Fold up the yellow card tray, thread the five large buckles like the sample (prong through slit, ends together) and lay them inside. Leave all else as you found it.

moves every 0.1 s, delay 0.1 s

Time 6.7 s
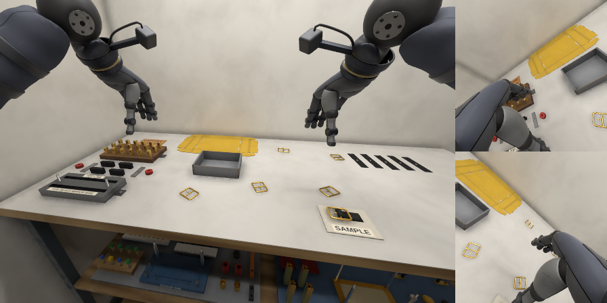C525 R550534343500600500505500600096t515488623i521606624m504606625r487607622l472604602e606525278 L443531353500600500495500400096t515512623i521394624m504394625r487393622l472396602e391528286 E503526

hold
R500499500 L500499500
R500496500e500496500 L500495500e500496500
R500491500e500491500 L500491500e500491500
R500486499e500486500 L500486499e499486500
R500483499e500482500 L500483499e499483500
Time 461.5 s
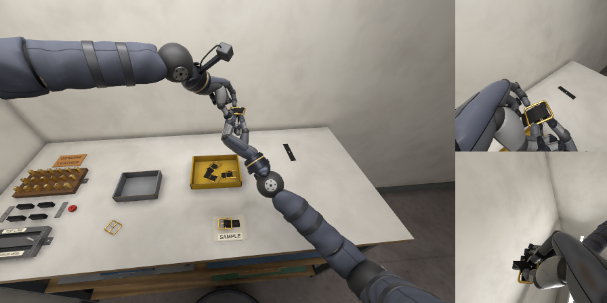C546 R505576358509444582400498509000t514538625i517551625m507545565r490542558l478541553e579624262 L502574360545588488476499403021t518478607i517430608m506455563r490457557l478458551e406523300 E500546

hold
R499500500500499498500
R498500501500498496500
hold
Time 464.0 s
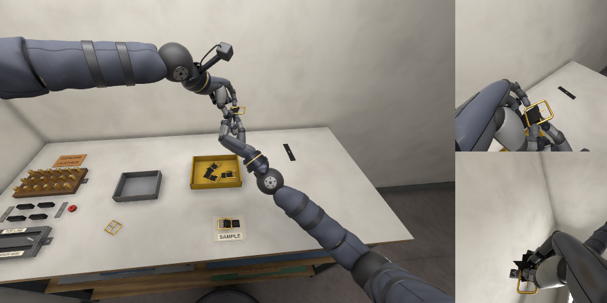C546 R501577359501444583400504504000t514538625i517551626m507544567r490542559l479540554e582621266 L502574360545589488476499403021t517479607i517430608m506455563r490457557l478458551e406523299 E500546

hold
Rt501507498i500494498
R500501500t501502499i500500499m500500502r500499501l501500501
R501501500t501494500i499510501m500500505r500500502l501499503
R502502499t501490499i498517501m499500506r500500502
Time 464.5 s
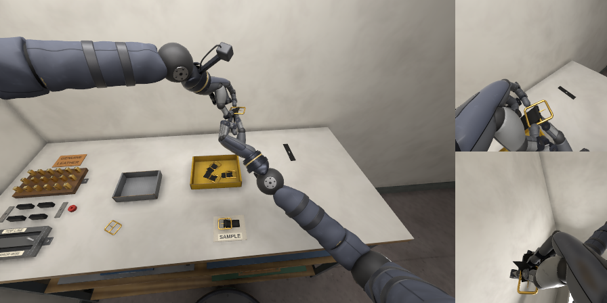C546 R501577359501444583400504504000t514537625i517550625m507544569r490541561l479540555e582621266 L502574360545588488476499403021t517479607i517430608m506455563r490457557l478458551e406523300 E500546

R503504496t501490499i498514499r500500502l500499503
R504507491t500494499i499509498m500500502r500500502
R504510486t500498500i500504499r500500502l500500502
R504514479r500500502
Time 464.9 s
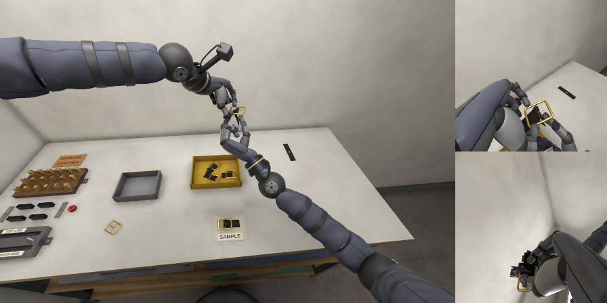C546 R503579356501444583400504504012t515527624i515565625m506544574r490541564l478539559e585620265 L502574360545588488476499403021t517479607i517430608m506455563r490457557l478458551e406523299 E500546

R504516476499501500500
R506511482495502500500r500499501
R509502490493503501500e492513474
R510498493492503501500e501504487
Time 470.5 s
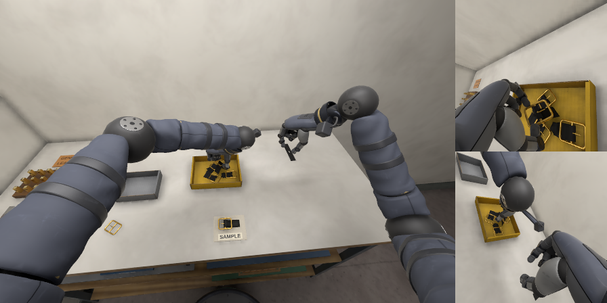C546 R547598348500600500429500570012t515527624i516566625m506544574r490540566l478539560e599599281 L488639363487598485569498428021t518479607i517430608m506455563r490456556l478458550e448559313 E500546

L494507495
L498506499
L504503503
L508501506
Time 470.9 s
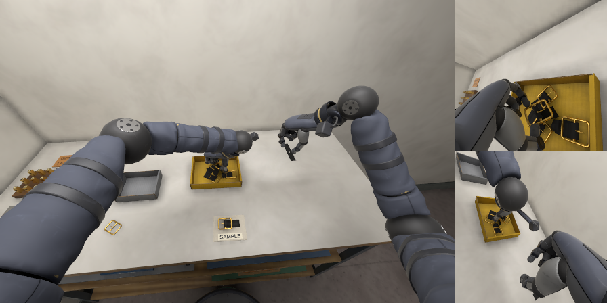C546 R547598348500600500429500570012t515527624i516566625m506544574r490540566l478539560e599599281 L486642361487598485569498428021t518479607i517430608m506455563r490456556l478458550e445560313 E500546

L510500508501500499500e510508499
L509502509502500498500e506511498
L508504508504500496500e500513498
L507506508505500495500e498513498
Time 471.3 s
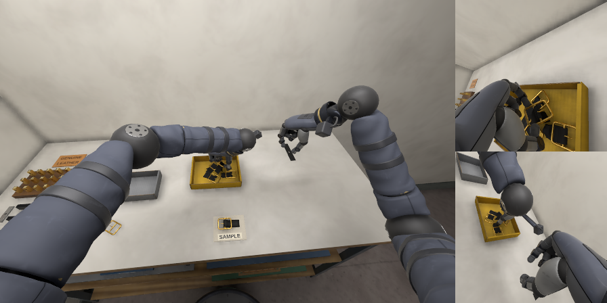C546 R546598347500600500429500570012t515527624i516566625m506544574r490540566l478539560e599599281 L490642365489599487569498428021t518479607i517430608m506455563r490456556l478458550e449563312 E500546

L505504505504500496500e498509499
hold
hold
hold
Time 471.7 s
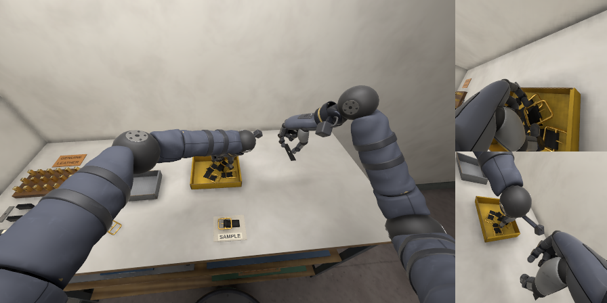C546 R547598347500600500429500570012t515527624i516566625m506544574r490540566l478539560e599599281 L492643367494599491569498428021t518479607i517430608m506455563r490456556l478458550e448567311 E500546

L503501503502500498500
L506502506504500495500
L507505506507500493500
L505508505509500491500
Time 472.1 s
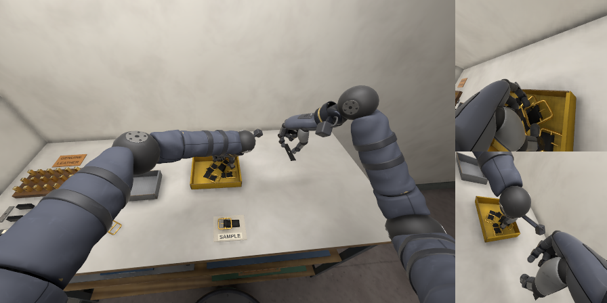C546 R547598348500600500429500570012t515527624i516566625m506544574r490540566l478539560e599599281 L494644369498600496569498427021t518479607i517430608m506455563r490456556l478458550e448568311 E500546

L504511504510500489500
L502512503511500489500
L501512501511500489500
L500512499510500489500
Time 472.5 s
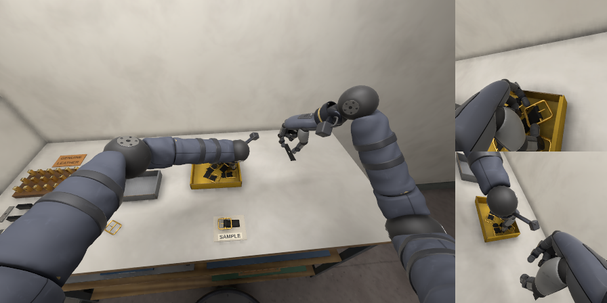C546 R547598348500600500429500570012t515527624i516566625m506544574r490540566l478539560e599599281 L496649371514598511569499427021t518479607i517430608m506455563r490456556l478458550e442571311 E500546

L499510499509500490500
L498509498507500492500
L499505499504500495500
hold
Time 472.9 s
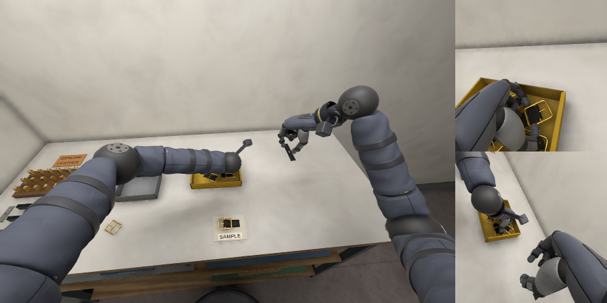C546 R547598348500600500429500570012t515527624i516566625m506544574r490540566l478539560e599599281 L496653371526594523569498427021t518479607i517430608m506455563r490456556l478458550e435575310 E500546

L500500500
hold
hold
hold
Lt499493497i502509497
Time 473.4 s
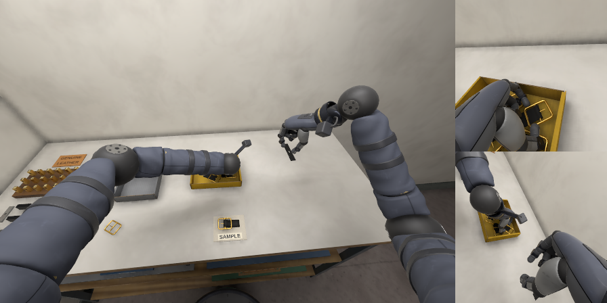C546 R546598348500600500429500570012t515527624i516566625m506544574r490540566l478539560e599599281 L496653371527593523568498427021t518479607i517430608m506455563r490456556l478458550e434575309 E500546

Lt499496499i501505499
L500501500t501500500i500501500
Lt500502500i499499500e502497501
Lt500503500i500497499
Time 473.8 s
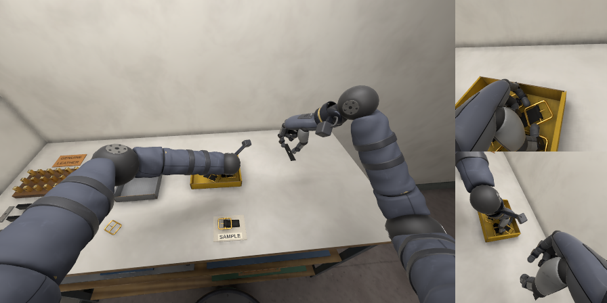C546 R547598348500600500429500570012t515527624i516566625m506544574r490540566l478539560e599599281 L496653371527593523568498427022t518479607i517430608m506455563r490456556l478458550e434576309 E500546

Lt499505500i500495500
Lt498505500i499494499m500501503r500501502l500501501
Li499494500m500501506r500502506l501502505
Lt497502500m500500506r500501504l501501504
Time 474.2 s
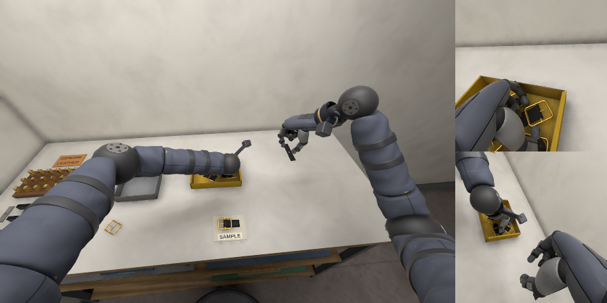C546 R547598348500600500429500570012t515527624i516566625m506544574r490540566l478539560e599599281 L496653371527593523569498427028t517483607i516426608m506455564r490457556l478458551e434575310 E500546

L500497500m500500506r500503504l500500504
L500491500m500501505r500502504l501501504
L499478500t500500499m500501504r500501505
L499463500t501498500i500501500l501501503
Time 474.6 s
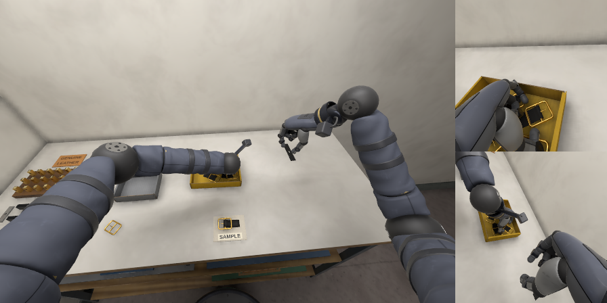C546 R547598347500600500429500570012t515527624i516566625m506544574r490540566l478539560e599599281 L496652371527593523569498427031t515485607i516422608m506456572r490460562l478460556e434574310 E500546

L500452500i500502500e490471505
L500446500t501499500e491466505
L500456500
L501479499
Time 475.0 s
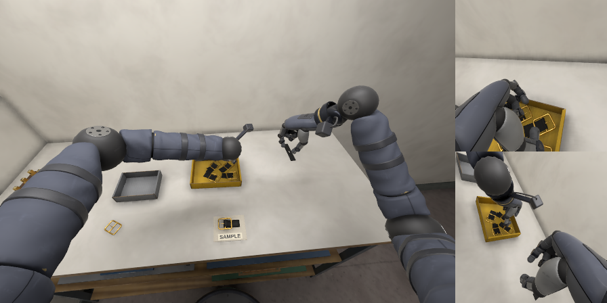C546 R547598348500600500429500570012t515527624i516566625m506544574r490540566l478539560e599599281 L496632371527593523569498427028t516483607i516424608m506456574r490460566l479461559e430563312 E500546

L500496500
hold
hold
hold
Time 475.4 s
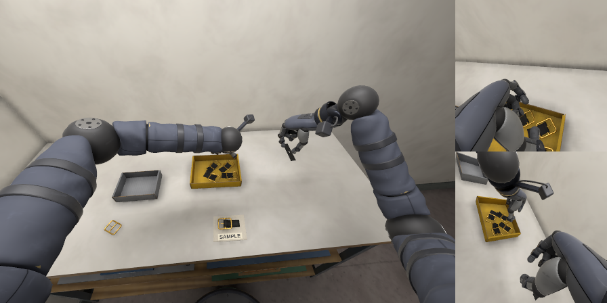C546 R547598347500600500429500570012t515527624i516566625m506544574r490540566l478539560e599599281 L496627371527593523568498427028t516483607i516424608m506456574r490460566l479461559e429560312 E500546

R503498504500504500500 L491497494501506500500
R506498511499507500500 L480493488501513500500
R508503518499509501500 L465494479501517499500
R511510524499511501500 L453497470501519499500e432489476
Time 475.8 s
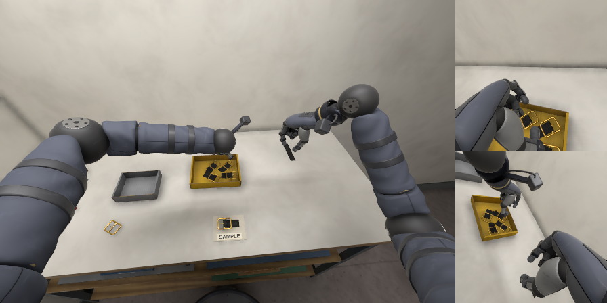C546 R548598350499600499433500574012t515527624i516566625m506544574r490540566l478539560e598598282 L492626368529593521561499421028t516483607i516424608m506456574r490460566l479461559e421558311 E500546

R513515527499511501500 L447501466500519499500e431490468
R514516527499510501500 L448502465500518499500e433493460
R515518526499509501500 L449504466500517499500e438495454
R514518526500509501500 L448505466500516499500e443494448
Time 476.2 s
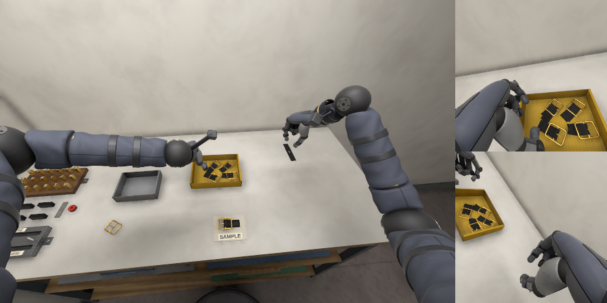C546 R554604361497600497445501584012t515527624i516566625m506544574r490540566l478539560e597598283 L471626354535593514538499407028t516483607i516424608m506456574r490460566l479461559e392555297 E500546

R513519525500509501500 L447506466500516499500e449493443
R513519525500509501500 L448505466500516499500
R514520525500509501500 L448506466500516499500
R513520524500508501500 L450507467500515499500
